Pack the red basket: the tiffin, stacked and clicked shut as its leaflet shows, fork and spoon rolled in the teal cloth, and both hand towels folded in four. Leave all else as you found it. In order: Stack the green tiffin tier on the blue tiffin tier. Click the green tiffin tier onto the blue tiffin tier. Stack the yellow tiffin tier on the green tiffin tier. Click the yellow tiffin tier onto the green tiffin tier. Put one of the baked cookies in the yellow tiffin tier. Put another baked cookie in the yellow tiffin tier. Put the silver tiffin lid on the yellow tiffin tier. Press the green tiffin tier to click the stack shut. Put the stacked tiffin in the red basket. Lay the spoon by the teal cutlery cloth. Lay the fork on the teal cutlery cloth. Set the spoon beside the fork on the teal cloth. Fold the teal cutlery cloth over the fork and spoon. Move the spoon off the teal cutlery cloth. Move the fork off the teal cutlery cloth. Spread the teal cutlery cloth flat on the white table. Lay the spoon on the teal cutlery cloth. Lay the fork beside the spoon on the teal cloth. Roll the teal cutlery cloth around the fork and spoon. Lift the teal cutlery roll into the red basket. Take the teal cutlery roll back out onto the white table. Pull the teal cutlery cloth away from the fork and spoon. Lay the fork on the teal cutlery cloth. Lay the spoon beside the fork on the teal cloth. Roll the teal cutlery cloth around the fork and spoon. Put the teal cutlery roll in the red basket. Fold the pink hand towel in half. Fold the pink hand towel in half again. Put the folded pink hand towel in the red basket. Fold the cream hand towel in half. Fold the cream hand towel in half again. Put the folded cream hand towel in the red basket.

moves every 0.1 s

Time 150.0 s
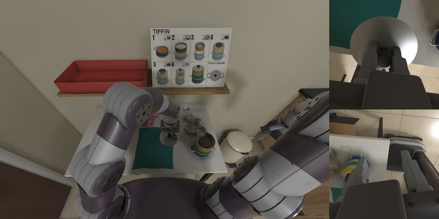C548 R614629315500600500531500405054e569537276 L508657339500600500600500501025e481550299 E500548

R499475499e499479499 Le506489509
R499475499e499479500 L499499498e505489509
R499476499e500479500 Le505490508
R499478499e500479500 L499498499e505490509
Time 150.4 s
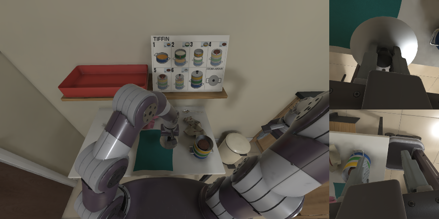C548 R614628315500600500531500405054e568535276 L508664339500600500600500502025e484553302 E500548

R499480499e501480501 Le505491509
R499480499e501480501 Le505491509
R499479499e500480500 Le505492509
R499478499e500480500 L499499498e505492509
